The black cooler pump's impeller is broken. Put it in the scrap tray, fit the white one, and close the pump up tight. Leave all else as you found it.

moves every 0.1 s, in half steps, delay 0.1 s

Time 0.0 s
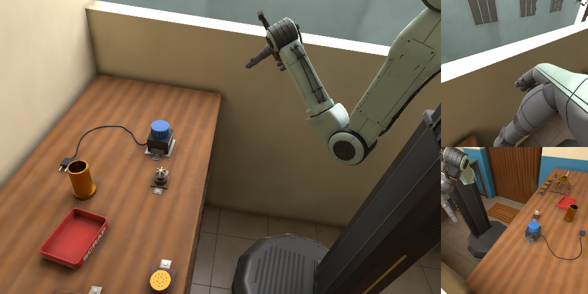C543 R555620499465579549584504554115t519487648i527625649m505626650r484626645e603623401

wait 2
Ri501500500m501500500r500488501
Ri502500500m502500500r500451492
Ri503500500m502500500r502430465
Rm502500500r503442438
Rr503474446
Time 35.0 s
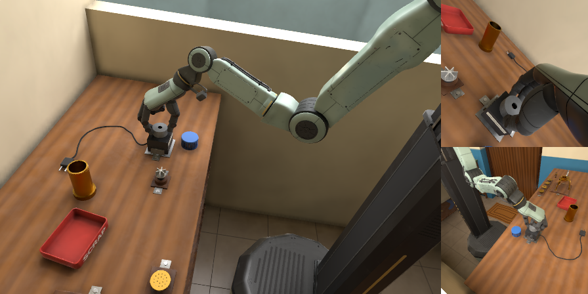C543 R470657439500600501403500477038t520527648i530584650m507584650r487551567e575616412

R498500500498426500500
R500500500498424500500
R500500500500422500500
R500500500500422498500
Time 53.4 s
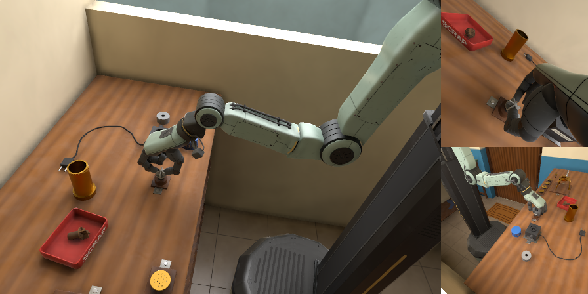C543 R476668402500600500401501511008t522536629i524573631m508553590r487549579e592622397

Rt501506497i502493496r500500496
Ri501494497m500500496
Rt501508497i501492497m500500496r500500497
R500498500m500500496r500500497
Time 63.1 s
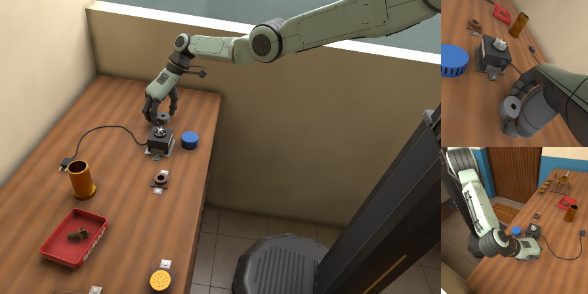C543 R468672475500600500430500428059t520517649i531595650m508596650r487548580e545581450

hold
hold
Rt500501500i500499500m500499500
Rt500504500i500495500m500496500
Rt500505500m500495500
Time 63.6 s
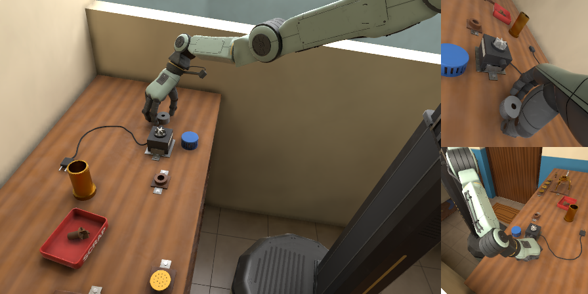C543 R467672475500600500430500428058t520517649i531595650m508595650r487548580e545581450

Ri500495500m500495500
Rt500504500i500495500m500495500
Rt500504500i500495500m500495500
Rt500504500i500495500m500495500
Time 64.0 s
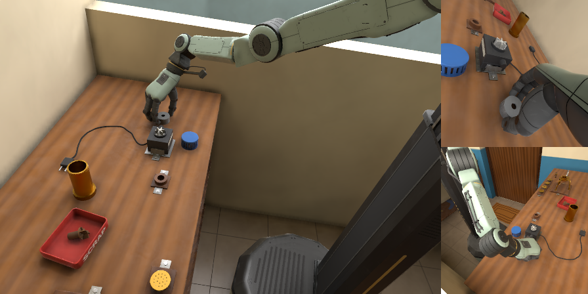C543 R468672475500600500430500428046t520523649i531588650m508588650r487548580e545581450

Rt500504500i500495500m500495500
Rt500499500i500500499m500499500
Rt501512498i499495499m500496499r500500498
Rt502527493i499488497m500490496r500500496
Rt503539488i498481496m499483494
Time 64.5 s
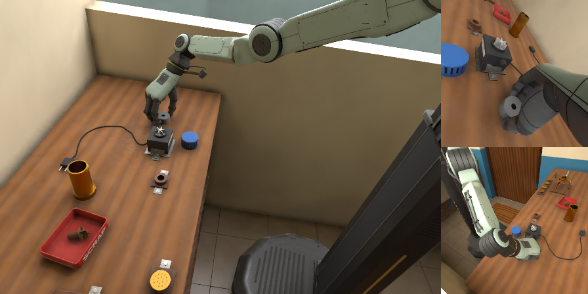C543 R468672475500600500430500428042t520524649i531585650m508585650r487548580e545581450

R500498500i498481495m499483493r500500496
R500480500t503537488i497479494m499481493r500500497
R500458500r500500497
R500438494500498500500i498480495r500500497
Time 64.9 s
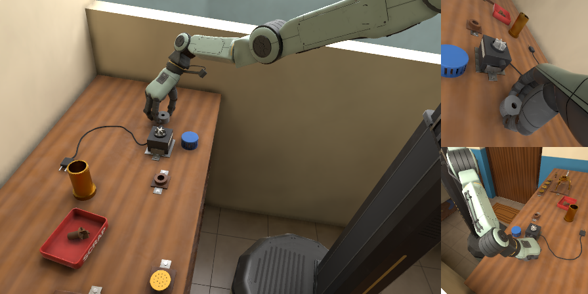C543 R467670475500600500430500428039t520527648i531585650m508584649r487548574e546583449

R501414480500486500500
R503404460500470500500m500482494r500501497
R505426422500456500500
R508458390500448498500r500501497
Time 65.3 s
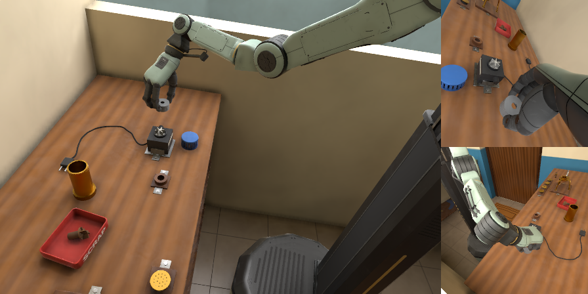C543 R468653471499600501439500421038t520527648i531584650m508584649r487549571e549590444

R507486376498448496500
R508502384498454498500r500501498
R507518412498466498500
R504522446498480498500r500502499
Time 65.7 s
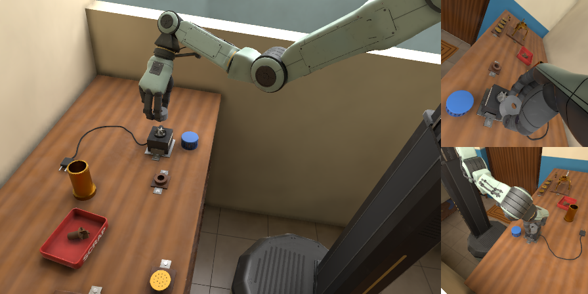C543 R470648446499600501471501404038t520527648i531584650m508584650r487550568e547595433

R503514474
hold
hold
R500502500
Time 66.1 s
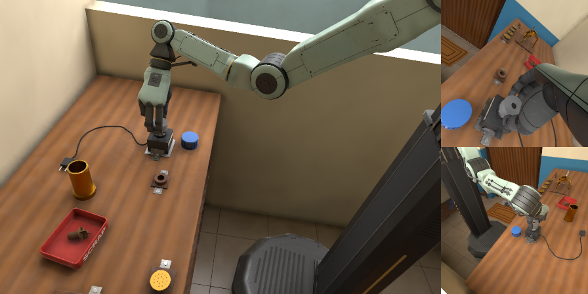C543 R470651439500600500480500402038t520527648i531584650m508584650r487552567e547596429

R500516500498498500500
R500530500498498498500
R500526500
R498516500
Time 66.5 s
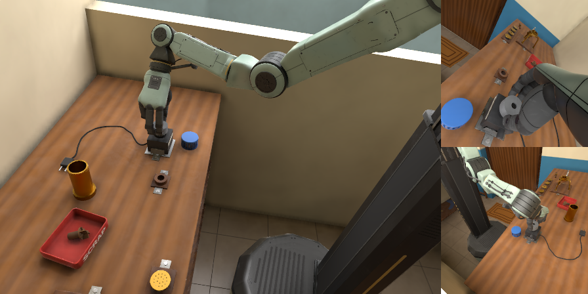C543 R470655439501600499481499402038t520527648i531584650m508584650r487552567e546595430

R500506500500502500500
R500502498500506500500
R500504498500514500500
R500504500500526500500
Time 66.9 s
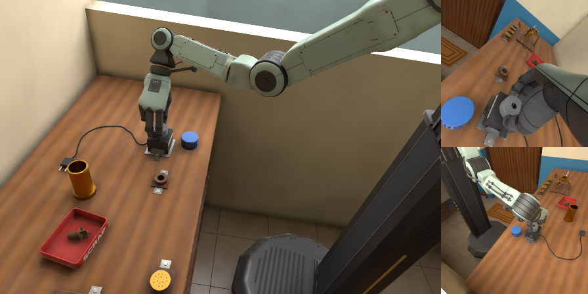C543 R470656439501600499479499402038t519526649i532583650m508584650r487552567e546595430

R500504500500548500500
R500504498500568500500
R500504498500576502500
R500504500500578502500
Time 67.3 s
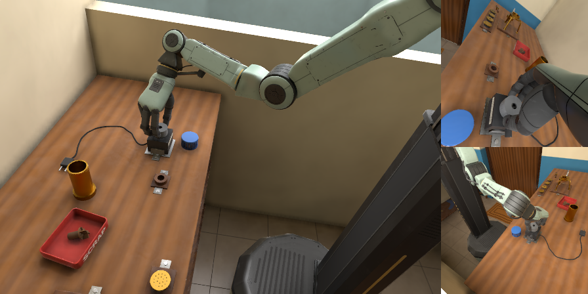C543 R470657439501600499447500415038t519526649i532583650m508584650r487552567e556604426

R500504500500578500500
R500504498500576500500
R500504498502574500500
R500504498502572500500
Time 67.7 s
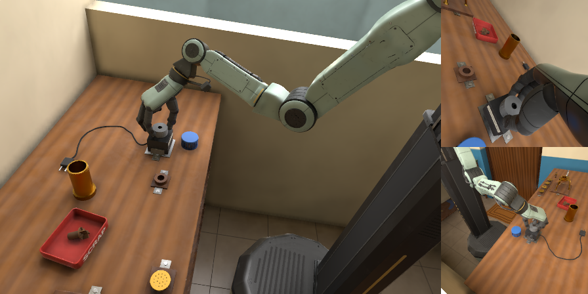C543 R470657439500600498409500458038t519526649i532583650m508584650r487552567e570613417

R500504498500570500500
R500504498500566502500
R500504498502564500500
R500502498502562500500
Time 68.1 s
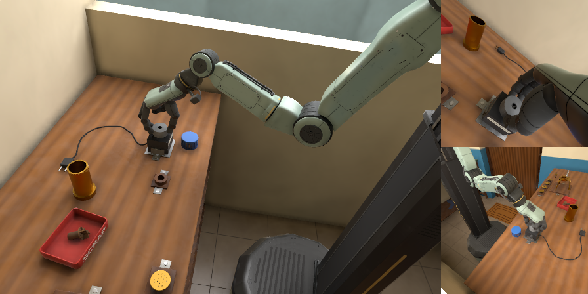C543 R470657439499600498400499510038t519526649i532583650m508584650r487552567e578618409

R500504498500562500500t505538487i496481494
R498504498500562500500
R500504498502562498500
R500502500502564498500
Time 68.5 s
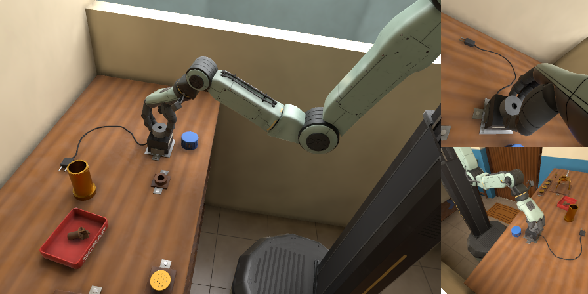C543 R470657439499600499416500554038t519526649i531584650m508584650r487552567e580619404

R498504500500566500500
R498504498500570500500
R498504498500574498500
R498504500500576498500
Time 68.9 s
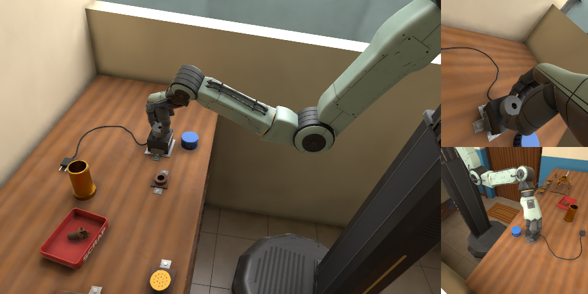C543 R470657439498600499453500588038t520527648i530584650m507584650r487552567e573617402

R498504500500578498500
R498504498500578498500
R498504498500578498500
R500504500500568498500
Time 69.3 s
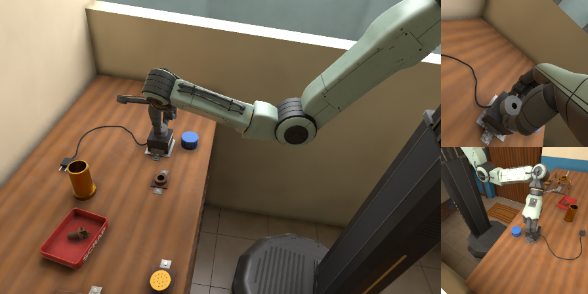C543 R470657439498600500509500600038t520527648i530584650m507584650r487552567e558610401

R500502500500538498500
hold
Rt503537488
hold
